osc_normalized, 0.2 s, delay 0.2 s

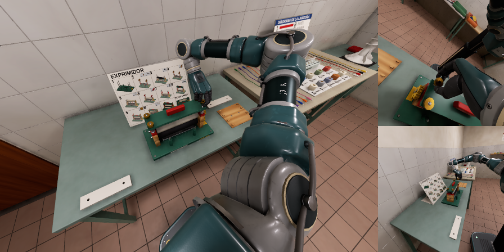R 397 -418 211, -2 -6 -100, -96 26 1, 19, tips 14 28 125, 24 62 126, 6 61 125, -10 43 56, -22 42 51. Base. Head -43 52. Camera 108 -57 605, 45 -42 -79, -68 -73 0

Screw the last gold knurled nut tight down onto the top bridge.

[-0.001, 0.002, -0.042, -0.004, -0.004, -0.021, 0.91, 0.000, 0.000, 0.000, 0.000, 0.000, 0.000, 0.000, 0.000, 0.000, 0.000, 0.000, 0.000, 0.000, 0.000, 0.000, 0.000, 0.000, 0.000, 0.000, 0.000]
